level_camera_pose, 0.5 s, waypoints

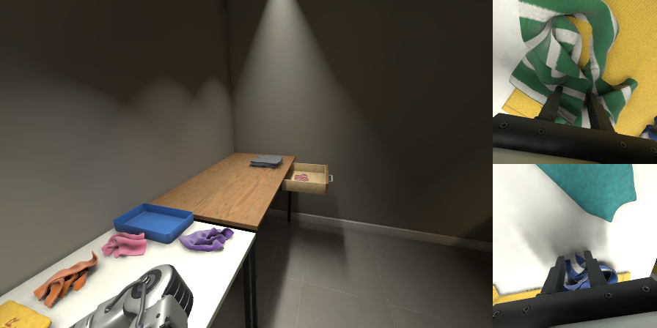R -419 609 104, -9 97 -23, 93 0 -36, 31. L -564 598 -217, 0 100 1, -13 -1 99, 41. Base. Camera 1430, -1 29 96, 100 3 0
R395652276491597477593500464031 L359649196500600501487499599041 B500500500

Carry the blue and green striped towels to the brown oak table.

R395654276 L359650196
